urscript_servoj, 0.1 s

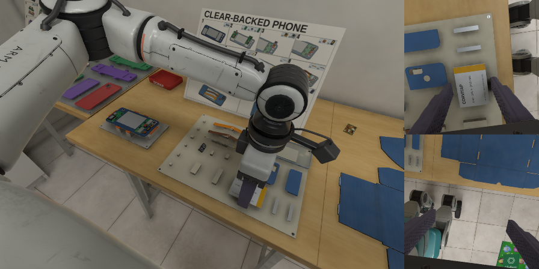R joints 170 58 -122 107 -41 115 -132, 279 -304 1199, 0 0 -100, 0 -100 0, 128. L joints 101 22 -103 108 97 -78 -6, 391 48 877, 0 0 -100, -100 -1 0, 68. Torso joints 316. Base. Head 28 46. Camera 141 38 1286, 61 33 -72, 47 -88 0
servoj([2.9590, 1.0040, -2.1355, 1.8613, -0.7223, 2.0120, -2.2968]) # right
rq_move(0) # right
servoj([1.7695, 0.3796, -1.8040, 1.8813, 1.6991, -1.3675, -0.0986]) # left
rq_move(119) # left
set_torso([0.316])
set_base([0.000, 0.000, 0.0000])
set_head([0.4887, 0.8009])

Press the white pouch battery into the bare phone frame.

servoj([1.7683, 0.3794, -1.8047, 1.8809, 1.6978, -1.3668, -0.0986]) # left
rq_move(199) # left
set_base([0.000, 0.000, -0.0003])
